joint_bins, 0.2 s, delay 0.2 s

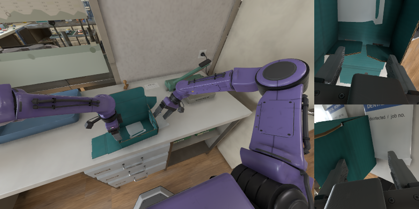R joints 132 41 24 101 6 -55 7, 492 -170 83, -6 64 -77, 6 -77 -64, 76. L joints 138 8 33 104 -20 -57 -24, 467 82 83, -1 0 -100, -100 -6 1, 78. Torso joints 781. Base. Camera 122 -28 598, 65 -22 -72, -32 -95 0

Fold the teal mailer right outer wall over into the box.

137 100 124 136 118 151 139 168 128 130 127 129 127 129 127 213 128 128 128 128
